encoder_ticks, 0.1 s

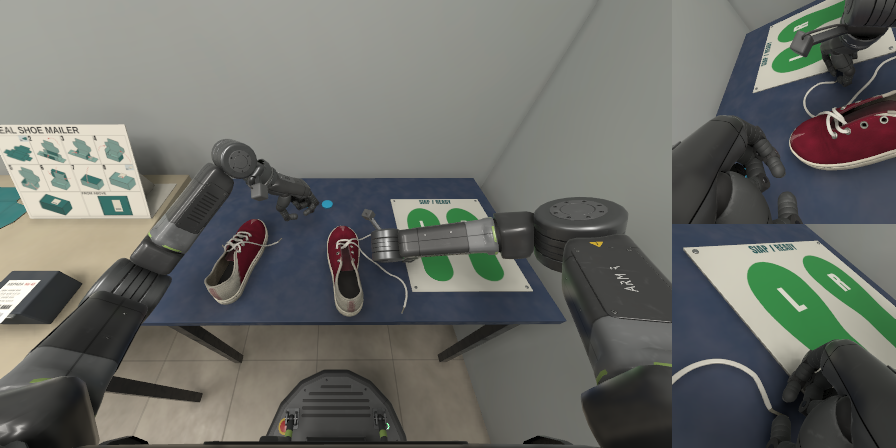R joints 82 30 -114 100 42 -87 152, 495 -181 0, 19 10 -98, 47 -88 0, 6, tips 17 33 107, 18 62 108, 7 44 71, -10 40 65, -22 39 57. L joints 55 28 -39 93 71 -84 -17, 509 95 159, -8 -4 -100, -46 89 0, 6, tips 18 -32 107, 18 -62 108, 6 -44 74, -10 -40 66, -21 -39 59. Torso joints 276. Base. Head 0 46. Camera 100 0 603, 66 0 -76, 0 -100 0
2983,2386,746,3187,2522,1060,3774,6,17,33,107,18,62,108,7,44,71,-10,40,65,-22,39,57,2675,2366,1610,3101,2856,1090,1851,6,18,-32,107,18,-62,108,6,-44,74,-10,-40,66,-21,-39,59,276,0,0,2048,2048,2569

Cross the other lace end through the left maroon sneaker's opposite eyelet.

2983,2386,746,3187,2522,1060,3773,6,17,33,107,18,62,108,7,43,74,-10,40,66,-21,39,59,2675,2366,1610,3101,2856,1090,1851,6,18,-32,107,18,-62,108,6,-44,74,-10,-40,65,-21,-39,59,276,0,0,2048,2048,2569
